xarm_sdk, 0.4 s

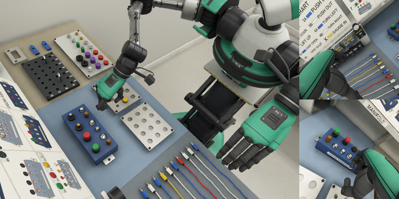R 574 -197 93, -1 -1 -100, 100 0 -1, 16, tips 17 25 106, 17 69 107, 6 43 74, -10 40 65, -22 39 58. L 475 181 296, 0 0 -100, -100 0 0, 96, tips 15 12 123, 21 -106 124, 4 -106 125, -13 -107 122, -28 -104 102. Base. Camera 814 157 727, -47 -37 -80, -74 66 13
right.set_servo_cartesian([574.5, -196.6, 93.0, -179.5, 0.8, 90.2])
right.set_gripper_position(144)
right.move_thumb(16.8, 24.7, 106.4)
right.move_index(17.0, 68.7, 107.5)
right.move_middle(6.3, 43.3, 73.5)
right.move_ring(-10.0, 40.1, 64.9)
right.move_little(-21.6, 39.4, 58.1)
left.set_servo_cartesian([475.0, 181.4, 296.4, 179.9, 0.0, -89.9])
left.set_gripper_position(850)
left.move_thumb(15.1, 12.0, 123.1)
left.move_index(21.1, -105.7, 124.2)
left.move_middle(4.0, -106.2, 125.3)
left.move_ring(-12.5, -106.9, 121.5)
left.move_little(-28.1, -104.4, 102.2)
base.move(0.0, 0.0, 0.0)

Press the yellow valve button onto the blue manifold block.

right.set_servo_cartesian([495.8, -220.2, 60.2, -179.9, 0.1, 90.1])
right.set_gripper_position(143)
right.move_thumb(16.7, 24.7, 106.5)
right.move_index(16.7, 68.5, 107.5)
right.move_middle(6.3, 43.3, 73.7)
right.move_ring(-10.0, 40.0, 66.1)
right.move_little(-21.5, 39.4, 58.9)
left.set_servo_cartesian([475.0, 181.4, 296.3, 180.0, 0.1, -89.9])
base.move(-0.1, 0.0, 0.0)
